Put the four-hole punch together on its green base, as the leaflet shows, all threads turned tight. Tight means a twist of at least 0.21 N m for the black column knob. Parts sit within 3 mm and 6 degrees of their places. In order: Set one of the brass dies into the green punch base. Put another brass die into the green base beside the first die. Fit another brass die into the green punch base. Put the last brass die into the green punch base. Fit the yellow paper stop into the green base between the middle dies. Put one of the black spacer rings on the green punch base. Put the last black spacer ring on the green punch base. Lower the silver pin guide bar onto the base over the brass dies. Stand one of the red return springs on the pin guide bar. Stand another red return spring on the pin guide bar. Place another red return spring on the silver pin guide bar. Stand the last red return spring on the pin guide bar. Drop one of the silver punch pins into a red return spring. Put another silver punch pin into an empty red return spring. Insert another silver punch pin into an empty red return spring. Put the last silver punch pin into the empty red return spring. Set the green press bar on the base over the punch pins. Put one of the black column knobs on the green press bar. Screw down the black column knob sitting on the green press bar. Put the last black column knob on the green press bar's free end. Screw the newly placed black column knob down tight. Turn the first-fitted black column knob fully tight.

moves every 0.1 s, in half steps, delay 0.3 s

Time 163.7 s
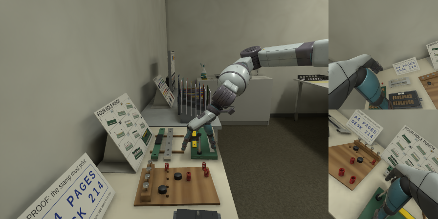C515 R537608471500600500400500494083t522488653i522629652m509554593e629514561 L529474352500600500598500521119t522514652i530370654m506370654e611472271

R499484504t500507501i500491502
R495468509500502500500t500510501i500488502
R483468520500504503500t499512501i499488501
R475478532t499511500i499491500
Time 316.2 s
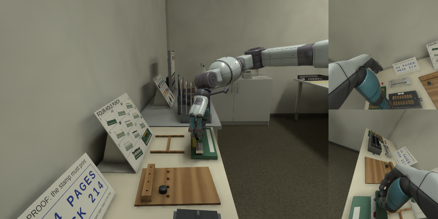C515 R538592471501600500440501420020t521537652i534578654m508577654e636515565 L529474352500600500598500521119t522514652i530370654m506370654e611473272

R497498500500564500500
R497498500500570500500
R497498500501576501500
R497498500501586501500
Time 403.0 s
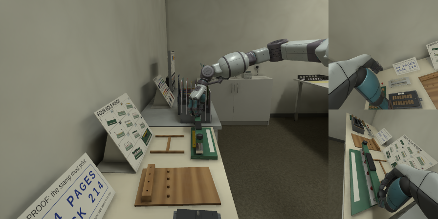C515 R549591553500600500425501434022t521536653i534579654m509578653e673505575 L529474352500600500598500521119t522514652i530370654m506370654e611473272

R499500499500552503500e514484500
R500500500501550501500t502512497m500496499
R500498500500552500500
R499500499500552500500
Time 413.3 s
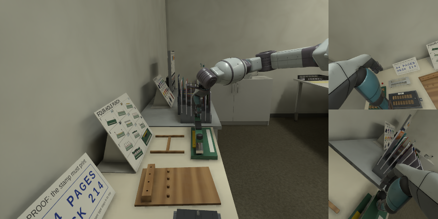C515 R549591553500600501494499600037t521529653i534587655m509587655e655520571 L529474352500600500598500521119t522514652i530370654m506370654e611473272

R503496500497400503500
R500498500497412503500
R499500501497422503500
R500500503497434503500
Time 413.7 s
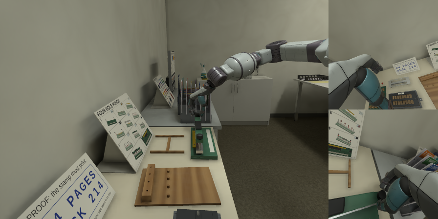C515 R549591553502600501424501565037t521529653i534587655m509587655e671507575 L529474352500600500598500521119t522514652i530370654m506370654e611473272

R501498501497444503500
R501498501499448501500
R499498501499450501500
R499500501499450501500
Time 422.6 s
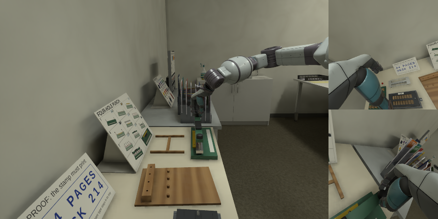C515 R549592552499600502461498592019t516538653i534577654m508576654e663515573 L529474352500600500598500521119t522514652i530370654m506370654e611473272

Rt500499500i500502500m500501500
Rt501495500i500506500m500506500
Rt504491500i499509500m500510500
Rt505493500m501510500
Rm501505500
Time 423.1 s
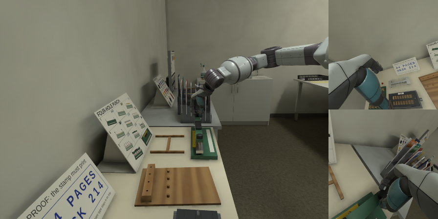C515 R549592552498600502462498592024t516535653i534580654m508579655e663515573 L529474352500600500598500521119t522514652i530370654m506370654e611473272

Rt502500500i500501500
Rt502501500
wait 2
R499500501499500499500t502502500i500499500m500499500
R499500501497494497500t502504500m500498500
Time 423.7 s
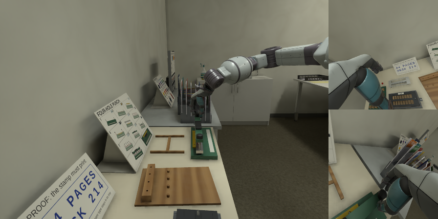C515 R549592552499600502462498592041t520527653i534588654m509588655e663515573 L529474352500600500598500521119t522514652i530370654m506370654e611473272

R499500501497458497500t502509499i500497500m500496499
R499500501499420499500t502513497i499495499m499495498
R503498500500402500500t501500500i500500501m500501500
R503498500499402501500t500495501i500501501m500502501
R501498501497416503500t498493501
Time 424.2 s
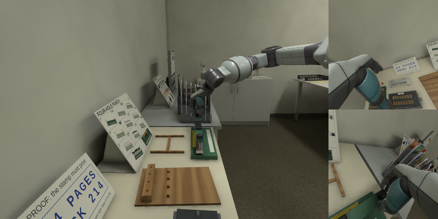C515 R548593552500600501451500587036t521530653i534587654m509586654e666512574 L529474351500600500598500521119t522514652i530370654m506370654e611473271

R499500501497430503500t499497501i500501500
R500502500499438501500
R500500500499442501500
R500500500497448500500
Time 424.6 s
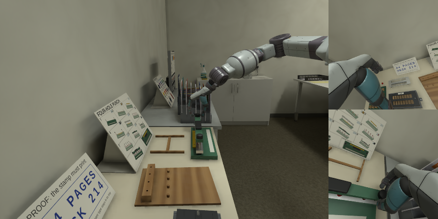C515 R549592553501600501407501538036t522530653i534586655m509586655e676497575 L529474351500600500598500521119t522514652i530370654m506370654e611473271

R499498501497452500500
R499500501499454501500
R499500501499454501500
R500500500499450499500
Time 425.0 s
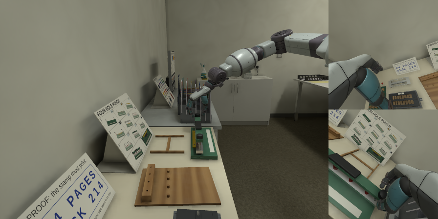C515 R549592552501600501400501496037t521529654i533587655m509587655e678493574 L529474352500600500598500521119t522514652i530370654m506370654e611473272

R500500500499446499500
R499502499497444500500
R500502497499446499500i500497499
R503500497499464499500i501495499
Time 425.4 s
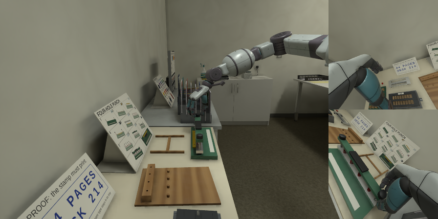C515 R549592553500600501407501463037t521529654i533587655m509587655e676496575 L529474352500600500598500521119t522514652i530370654m506370654e611473272

Ri501492499
Ri502492499
Ri502490498
Ri502489498
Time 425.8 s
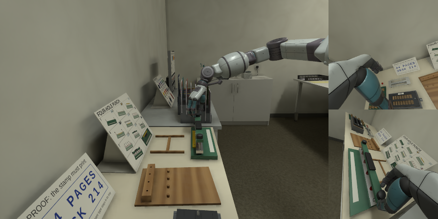C515 R547592553499600500425499434040t521529654i532592655m509587655e672504575 L528475352500600499598500521119t522514652i530370654m506370654e611473271

R508496497499496499500i502488498
R508494497497496500500t500503500i502494499m500498500
Rt500507500i502496499m500495500
R511494497i501497499m500495500
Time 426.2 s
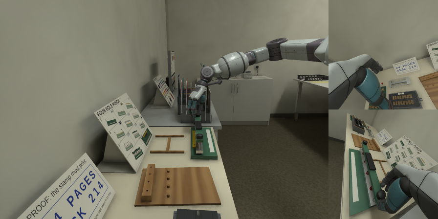C515 R547592553499600500425499433040t521529654i532592655m509587655e672504575 L528474352500600500598500521119t522514652i530370654m506370654e611473271

R507494498t500506500m500495500
R500498500t500499499i500501500m500495500
Rt500501499m500499499
Rt501511497i500495499m500496498
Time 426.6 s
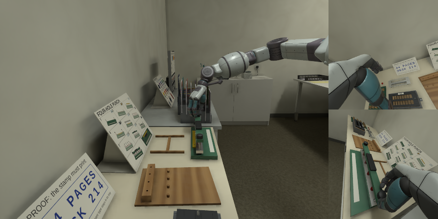C515 R549592553499600499426498433031t521534654i534588655m509583655e673503575 L529474352500600500598500521119t522514652i530370654m506370654e611473272

Rt501518495i499492498m500495497
Rt501515496i499493499
Rt501516496i499495500m499494498
Rt501517495i500496500m499491497
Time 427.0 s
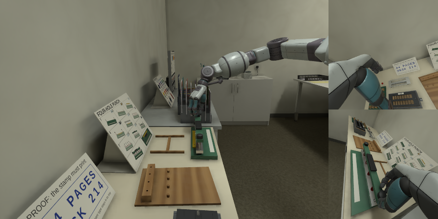C515 R549592553499600499426498432029t522535653i534588654m509580654e673503575 L529474352500600500598500521119t522514652i530370654m506370654e611473272

Rt501520494i500495499m499490496
Rt501523493i499495498m500489496
R497500497500502500500t502526491i499494498m500488495
R497500497500512500500
R498500496499524501500
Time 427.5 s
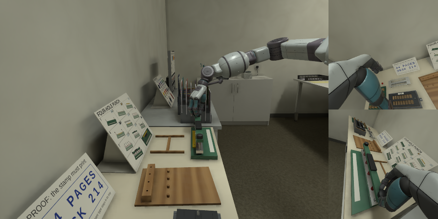C515 R549592553499600499427498432021t522538653i533580653m509579654e673503575 L529474352500600500598500521119t522514652i530370654m506370654e611473272

R498502496499528501500
R498502496500528500500
R497500497500530500500
R496502496501530501500
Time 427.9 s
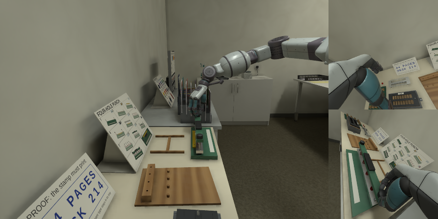C515 R549592553499600499420498441020t521539653i533580653m509579654e674501575 L529474352500600500598500521119t522514652i530370654m506370654e611473272

R500502500500496500500
R499500501
Rt507524492
hold
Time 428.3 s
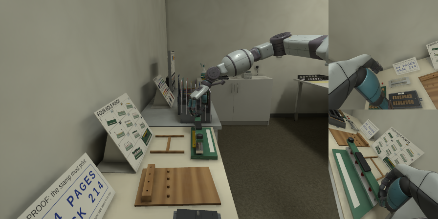C515 R549592553499600500410499456020t519539652i533580653m510580654e676497575 L529474352500600500598500521119t522514652i530370654m506370654e611473272

hold
Rt504520494i499495499m499490496
Rt501508498i500498500m500496499
Rt500499500i500501500m500501500
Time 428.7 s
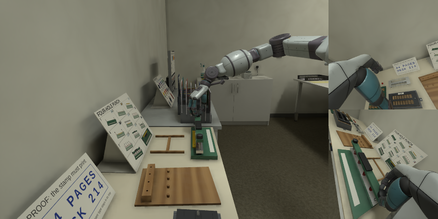C515 R549592553499600499414499449020t521539652i533580653m509579654e676498575 L529474352500600499598500521119t522514652i530370654m506370654e611473272

hold
Ri500501500m500501500
Rt501500500i500501500m500501500
Rt500498500i500503500m500503500
Rt501493500i500507500m500506500
Rt501491500i500507501
Rt501493500
Rt500497500
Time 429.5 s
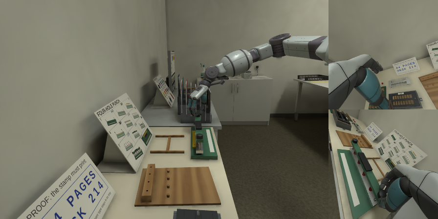C515 R549592553499600499414499450026t521536653i533582653m509582654e676498575 L529474352500600500598500521119t522514652i530370654m506370654e611473272

hold
Ri500499500m500501500
Ri500498500
hold
Rt500501500i500500501m500499500
R500500500501500499500i500501500m499500500
R500500500503496497500t500506499i500498499m499497499
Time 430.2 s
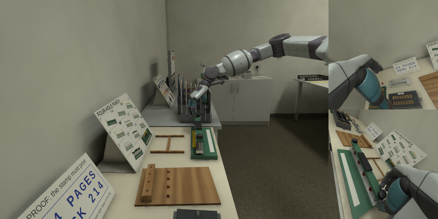C515 R549592553499600499414499450040t521528653i533588654m509588654e676498575 L529474352500600500598500521119t522514652i530370654m506370654e611473272

R500502500503474500500t500499500i500499499m500501500
R500502500501446501500t500505500i500496500m500498500
R500500500500440500500t501508499i500495500m500497500
R497498500499464499500t501513497i499493499m500494498
Rt500496501i500502501m500501501
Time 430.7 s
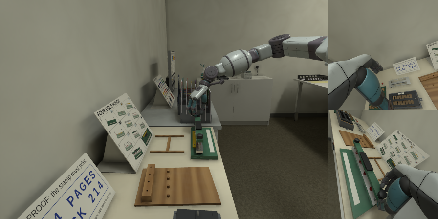C515 R549592553500600500417500444035t522531652i533587654m509586653e675500575 L529474351500600500598500521119t522514652i530370654m506370654e611473272

Ri500504501
Rt499490502i501505501
R500500500t499496500
Rt500499500
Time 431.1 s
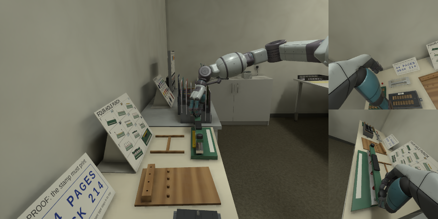C515 R549592553500600500436500423025t522537652i533582654m509583653e670506575 L528474352500600499598500521119t522514652i530370654m506370654e611473272

R499502501t500501500
hold
hold
R501498501499500501500
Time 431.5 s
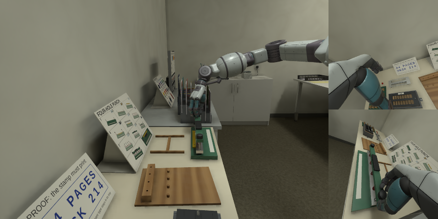C515 R549592553500600500436500423038t521528653i534587655m509586655e670506575 L529474351500600500598500521119t522514652i530370654m506370654e611473271

R501496501497500503500t500503500i500498500m500498500
Rt500506500i500494500m500495500
R500500500499500501500m500495500
Rt500505500i500494500m500495500
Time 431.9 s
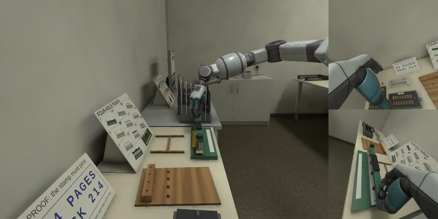C515 R549592553500600499436499423037t521529653i534587655m509586655e670506575 L529474352500600500598500521119t522514652i530370654m506370654e611473272

Rt500505500i500494500m500495500
Rt500505500i500494500m500495500
Rt500501499i499498499m500499499
Rt501511497i499495498m500495498
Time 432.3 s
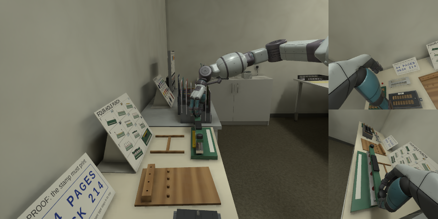C515 R549591553498600498436498423026t522535653i534581655m509581655e671506575 L529474352500600500598500521119t522514652i530370654m506370654e611473272

Rt502521493i498490496m500491495
Rt503528490i498486495m499487494
hold
Ri498486496m499487495
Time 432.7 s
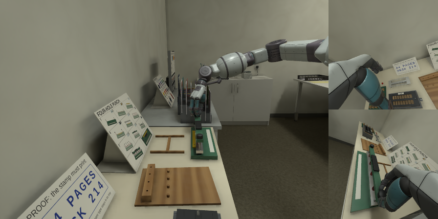C515 R549592553498600498436498423022t522537653i534579655m509579655e670506575 L529474351500600500598500521119t522514652i530370654m506370654e611473271

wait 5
R501498499
R500496497
hold
hold
hold
R501498499500512500500
R501500499500524500500
R501500499500528500500
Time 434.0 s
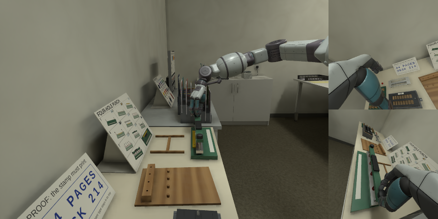C515 R549592553498600498436498423019t522538653i535578655m508578654e671506575 L529474352500600499598500521119t522514652i530370654m506370654e611473272

R501500499500528500500
R500500500500528500500
R499498499500530500500
R500498500501530501500t508527491i497488496
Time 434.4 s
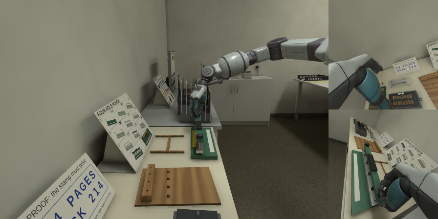C515 R549592553498600498426498432019t519538652i535577654m509578654e673502575 L529474352500600500598500521119t522514652i530370654m506370654e611473272

R500500500501528501500
R499498501500522500500
R499500501500514500500t510527491
R499500501500510500500
